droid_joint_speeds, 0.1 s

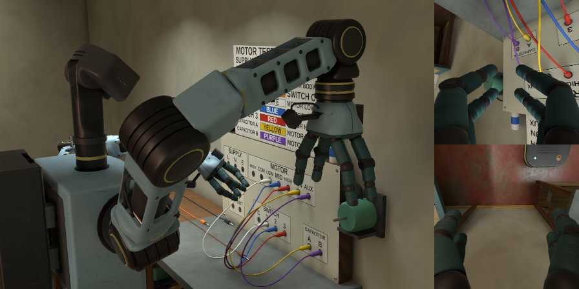R joints 18 136 4 93 -42 109 95, 320 -419 444, 0 0 -100, 0 100 0, 112, tips 19 -66 131, 19 66 131, -19 66 131, -19 -66 131. L joints 75 81 -66 125 91 -49 -88, 504 207 251, 58 -50 -64, 66 75 1, 22, tips 18 19 131, 19 -19 131, -19 -19 131, -19 19 131. Torso joints 682. Base. Camera -230 -1094 691, 45 87 -20, 89 -46 -3

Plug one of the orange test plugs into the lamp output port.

[0.00, 0.00, 0.00, 0.00, 0.00, 0.00, 0.00, 0.00, 0.000, 0.000, 0.000, 0.000, 0.000, 0.000, 0.000, 0.000, 0.000, 0.000, 0.000, 0.000, -0.19, 0.02, 0.04, -0.75, 1.31, -0.78, -2.11, 0.80, 0.000, 0.000, 0.000, 0.000, 0.000, 0.000, 0.000, 0.000, 0.000, 0.000, 0.000, 0.000, 0.000, 0.000, 0.000, 0.00]
